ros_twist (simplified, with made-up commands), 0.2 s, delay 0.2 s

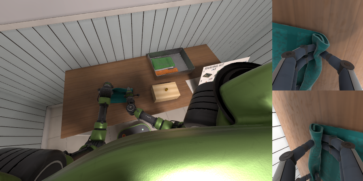R 475 -72 32, 66 -9 -74, -73 11 -67, 16, tips 0 -17 146, 12 16 147, -12 16 147. L 536 85 36, 23 -2 -97, 97 -10 23, 8, tips 0 13 145, 12 -13 146, -12 -12 146. Base. Camera 91 -19 860, 41 -13 -90, -31 -95 0

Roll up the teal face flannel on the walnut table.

right_twist: {linear: {x: 0.000, y: 0.000, z: 0.000}, angular: {x: 0.00, y: 0.00, z: 0.00}}
right_gripper: {position: 0.016}
right_thumb: {thumb_x: 0.000, thumb_y: 0.000, thumb_z: 0.000}
right_index: {index_x: 0.000, index_y: 0.000, index_z: 0.000}
right_middle: {middle_x: 0.000, middle_y: 0.000, middle_z: 0.000}
left_twist: {linear: {x: -0.032, y: 0.009, z: 0.003}, angular: {x: -0.06, y: -0.56, z: 0.00}}
left_gripper: {position: 0.012}
left_thumb: {thumb_x: 0.000, thumb_y: 0.014, thumb_z: 0.004}
left_index: {index_x: 0.000, index_y: -0.011, index_z: 0.003}
left_middle: {middle_x: 0.000, middle_y: -0.012, middle_z: 0.002}
cmd_vel: {linear: {x: 0.000, y: 0.000}, angular: {z: 0.00}}
